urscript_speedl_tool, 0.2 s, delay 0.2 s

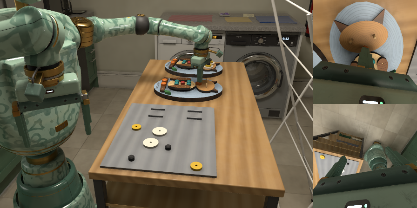R -209 327 513, 1 100 0, -94 1 -35, 110. L 197 532 1295, 1 100 0, -52 0 -85, 0. Base. Camera 594, -1 45 89, 100 2 0

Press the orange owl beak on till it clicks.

speedl(in_tool([0.000, 0.000, 0.000, 0.00, 0.00, 0.00]), a=5) # right
rq_move(0) # right
speedl(in_tool([0.009, 0.090, -0.106, 0.00, -0.01, 0.01]), a=5) # left
rq_move(220) # left
set_base([0.000, 0.000, 0.00])
